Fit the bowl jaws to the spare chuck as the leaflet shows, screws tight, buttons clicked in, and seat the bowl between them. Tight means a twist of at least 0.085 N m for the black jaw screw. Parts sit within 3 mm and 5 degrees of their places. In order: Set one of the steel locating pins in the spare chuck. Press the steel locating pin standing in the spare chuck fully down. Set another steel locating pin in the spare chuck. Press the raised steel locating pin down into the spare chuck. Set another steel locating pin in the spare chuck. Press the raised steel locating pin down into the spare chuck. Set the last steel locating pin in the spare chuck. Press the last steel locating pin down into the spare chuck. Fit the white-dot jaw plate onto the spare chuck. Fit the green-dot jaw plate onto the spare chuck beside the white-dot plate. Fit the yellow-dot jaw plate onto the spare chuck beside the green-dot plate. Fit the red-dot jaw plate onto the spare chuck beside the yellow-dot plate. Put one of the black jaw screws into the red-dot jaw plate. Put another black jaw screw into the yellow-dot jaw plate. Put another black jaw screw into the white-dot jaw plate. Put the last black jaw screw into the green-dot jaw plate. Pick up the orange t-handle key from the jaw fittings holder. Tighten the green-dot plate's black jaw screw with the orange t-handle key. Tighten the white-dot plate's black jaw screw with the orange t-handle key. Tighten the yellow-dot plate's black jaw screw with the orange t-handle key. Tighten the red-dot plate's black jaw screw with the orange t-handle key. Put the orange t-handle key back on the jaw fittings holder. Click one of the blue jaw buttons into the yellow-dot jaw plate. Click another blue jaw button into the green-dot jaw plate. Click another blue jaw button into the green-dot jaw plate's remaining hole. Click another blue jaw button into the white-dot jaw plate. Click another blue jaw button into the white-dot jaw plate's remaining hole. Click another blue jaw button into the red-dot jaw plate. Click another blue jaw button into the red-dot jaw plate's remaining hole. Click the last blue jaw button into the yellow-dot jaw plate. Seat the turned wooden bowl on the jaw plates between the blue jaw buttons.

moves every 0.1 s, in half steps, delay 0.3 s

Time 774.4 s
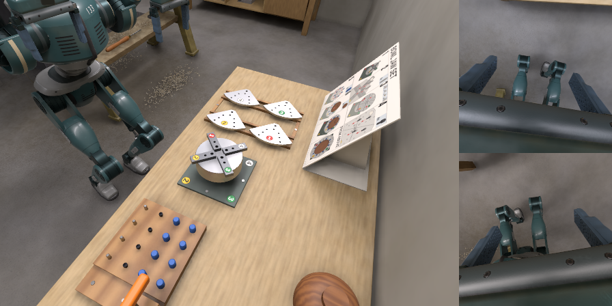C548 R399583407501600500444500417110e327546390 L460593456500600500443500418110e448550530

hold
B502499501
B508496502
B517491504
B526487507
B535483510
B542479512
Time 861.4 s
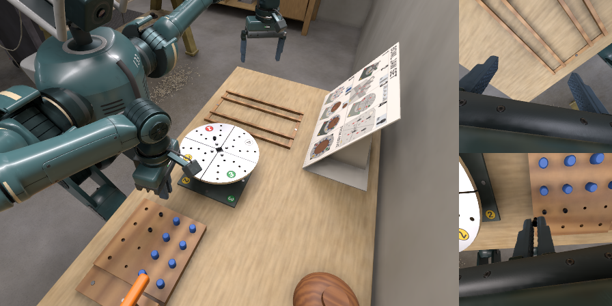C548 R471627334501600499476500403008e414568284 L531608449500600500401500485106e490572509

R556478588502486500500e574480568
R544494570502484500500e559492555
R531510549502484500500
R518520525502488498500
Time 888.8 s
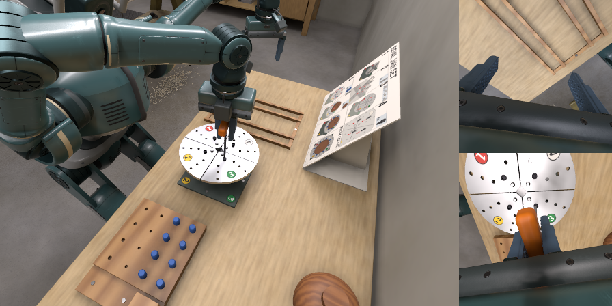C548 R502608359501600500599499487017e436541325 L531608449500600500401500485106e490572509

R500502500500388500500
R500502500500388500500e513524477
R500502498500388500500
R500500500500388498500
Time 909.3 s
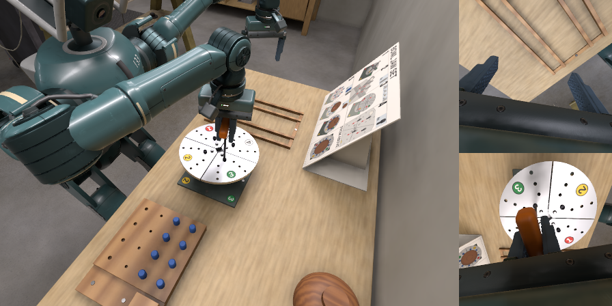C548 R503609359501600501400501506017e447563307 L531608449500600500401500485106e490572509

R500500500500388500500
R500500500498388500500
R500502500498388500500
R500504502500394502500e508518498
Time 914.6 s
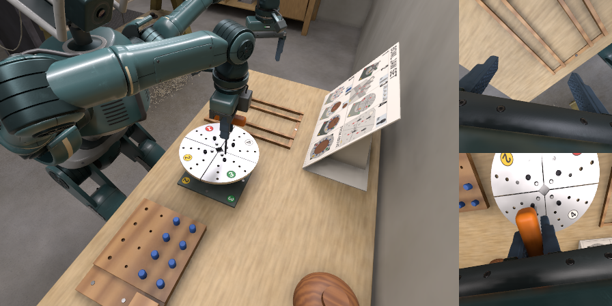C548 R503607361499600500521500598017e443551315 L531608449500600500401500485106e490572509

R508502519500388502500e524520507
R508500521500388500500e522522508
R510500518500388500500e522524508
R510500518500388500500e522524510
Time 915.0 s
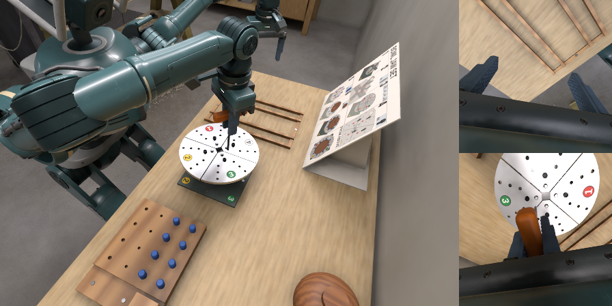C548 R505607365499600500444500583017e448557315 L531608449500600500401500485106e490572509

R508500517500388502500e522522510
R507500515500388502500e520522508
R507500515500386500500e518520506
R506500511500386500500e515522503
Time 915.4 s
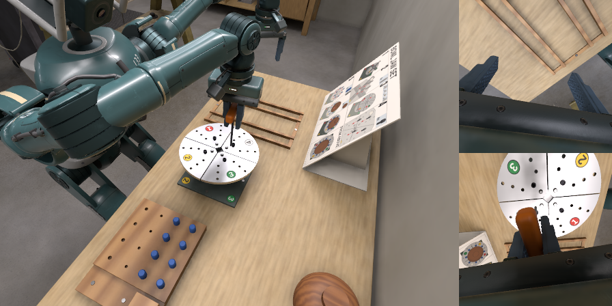C548 R507607369500600499402500517017e453562317 L531608449500600500401500485106e490572509

R504500507500388502500e513520501
R503500503500388502500e510520500
R501502504500388502500
R500500502500388500500e503508497
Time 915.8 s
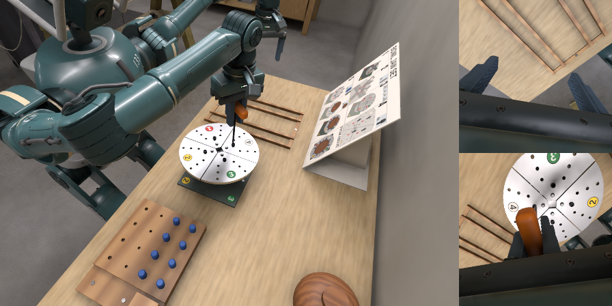C548 R508607371501600499420500441017e456566318 L531608449500600500401500485106e490572509

R500500500500388500500e497498497
R500502500500388502500
R500506500500394502500
R500504500500432502500
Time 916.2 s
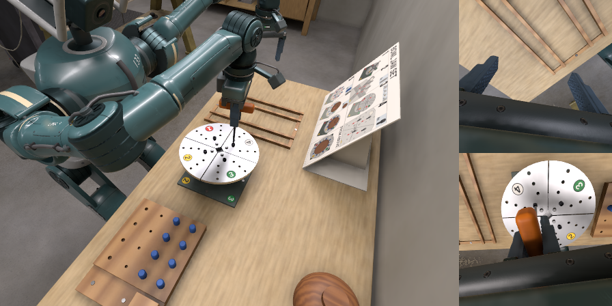C548 R508607372502600500487500401017e458570318 L531608449500600500401500485106e490572509

R500502500500474500500
R500500500500496500500
hold
R500500500
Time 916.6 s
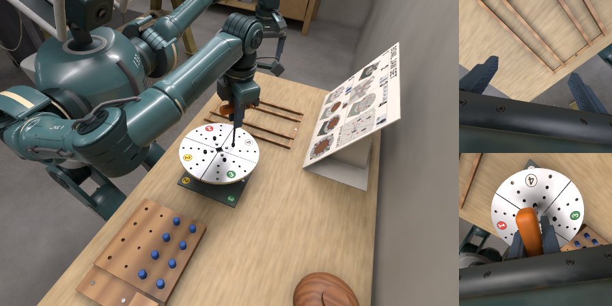C548 R508607372501600501545500411017e459572317 L531608449500600500401500485106e490572509

R500504502
R500508502
R500512500
R500512500500506500500
R500508500500544500500e496492499
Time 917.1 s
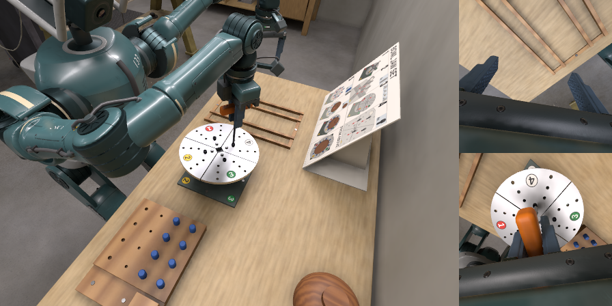C548 R508608372501600501545500411017e459572317 L531608449500600500401500485106e490572509

R500504498500586500500e492482500
R500504498500610500500
R500504498500616500500
R500504498500616500500
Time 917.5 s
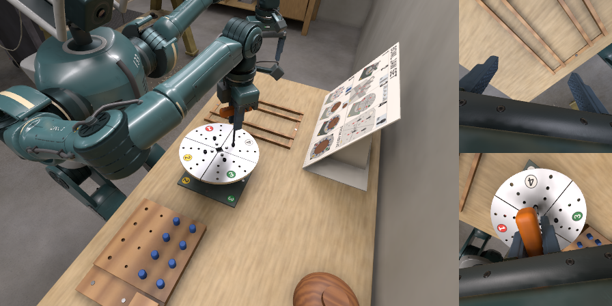C548 R508610372501600501535500406017e459572317 L531608449500600500401500485106e490572509

R500504498500616500500e488478502
R500504498500616500500
R500504498500616500500
R500504498500616500500
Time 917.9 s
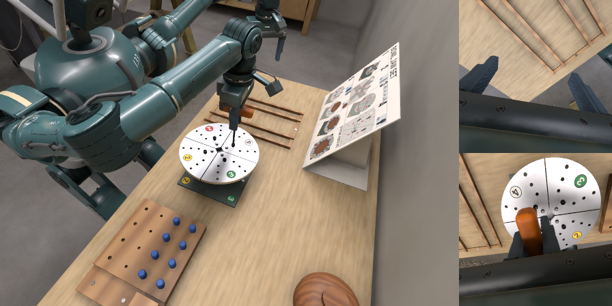C548 R508610372501600501457501410017e457569317 L530608449500600500401500485106e490572509

R500504498500616500500e487474507
R500502498500616500500
R500502498500616500500
R498502498500614500500e486472511
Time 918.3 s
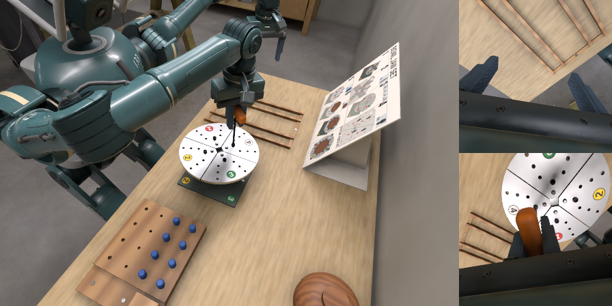C548 R508610372501600501402501480017e454563318 L530608449500600500401500485106e490572509

R498502498500614500500
R498502500500614500500
R498502500498614502500
R498502500498614502500e485470524
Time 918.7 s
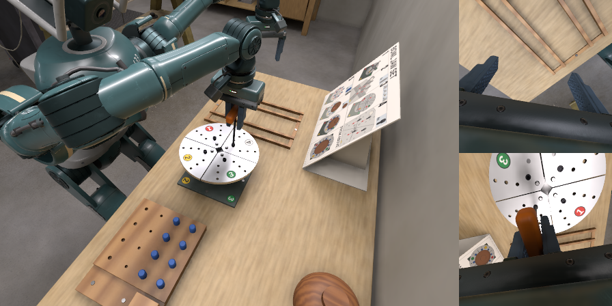C548 R508610372501600501413500550017e452559319 L531608449500600500401500485106e490572509

R498502500500616502500
R498502500500616502500
R498502500500614502500
R498502502498614502500e484470532
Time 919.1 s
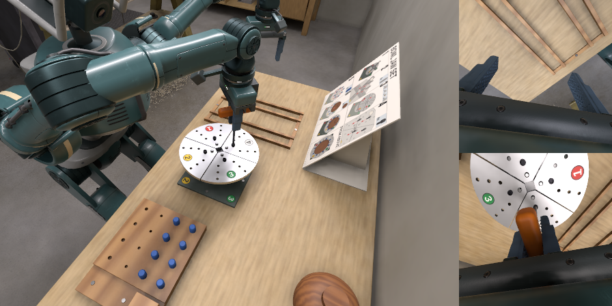C548 R508610372501600501477499597017e449553323 L531608449500600500401500485106e490572509

R498502502498614502500
R500500502500614502500
R500500500500614502500
R500500502500614502500
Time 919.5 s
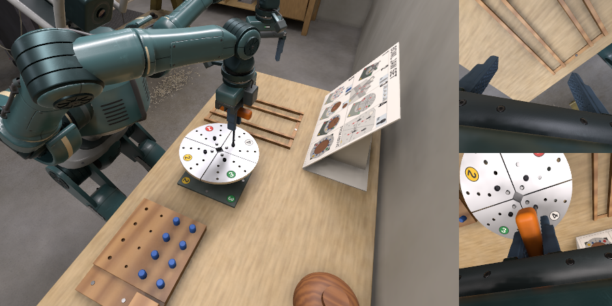C548 R508610372502600501556498583017e446547327 L531608449500600500401500485106e490572509

R500498502500606502500e489486527
R498492500
R498484500500500500500
R498486500500444500500
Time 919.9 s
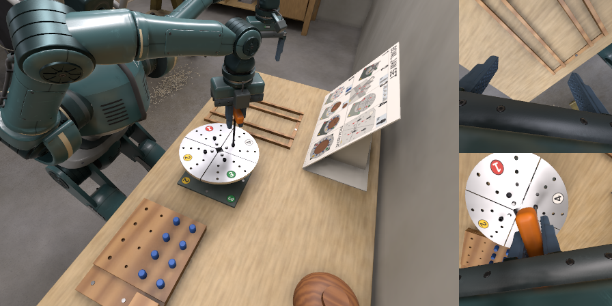C548 R508610372501600501599499516017e443542334 L531608449500600500401500485106e490572509

R500494500500408500500
R502500498500390500500
R500500498500388500500
R500502498500388500500
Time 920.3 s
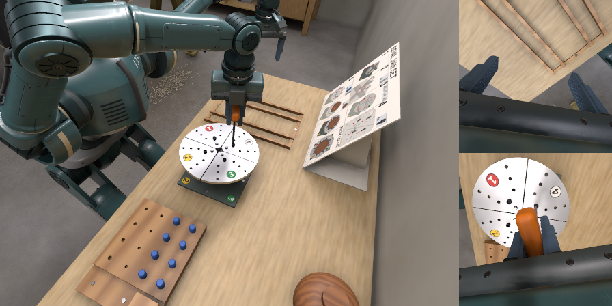C548 R508608372501600501599499515017e443544333 L530608449500600500401500485106e490572509

R500502500500388498500
R500502498500388498500
R500500498498388500500
R500500500498388500500e515524485
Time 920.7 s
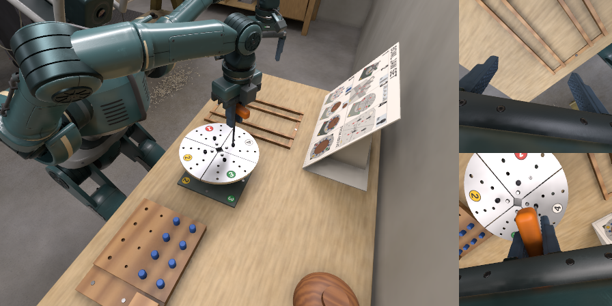C548 R508608372501600501566499576017e446548327 L531608449500600500401500485106e490572509

R500500500500388500500
R500500498500388500500
R502502498500388500500e508516490
R502502500500388500500
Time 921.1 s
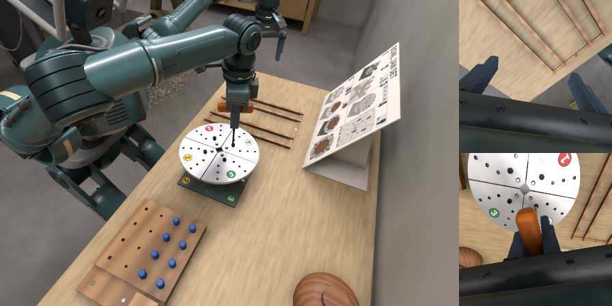C548 R508608372501600500491500600017e450554323 L531608449500600500401500485106e490572509

R500500502500388500500
R500500500500388500500
R502500500500388500500e511522494
R502500500498386500500
